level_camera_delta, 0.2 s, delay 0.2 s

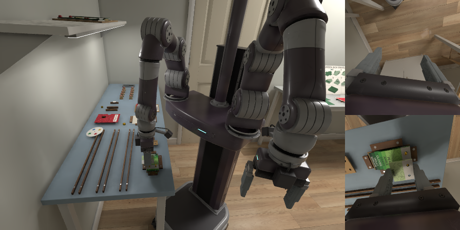R -77 524 567, 1 100 1, 13 1 -99, 50. L 253 367 282, 0 100 0, 96 0 -26, 94. Base. Camera 586, 3 48 88, 100 -6 0

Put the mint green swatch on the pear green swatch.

R518508503501501499494 L500500500 B500500500
